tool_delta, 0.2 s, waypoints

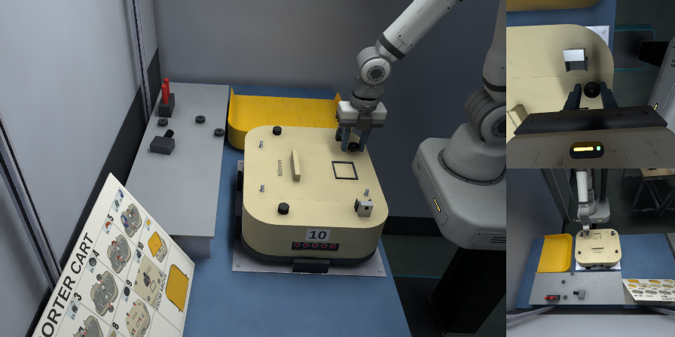R 294 613 866, 0 100 0, 100 0 5, 35. Base. Camera 769, 4 63 78, 100 -6 0

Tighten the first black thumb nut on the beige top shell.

R500500499500500438499
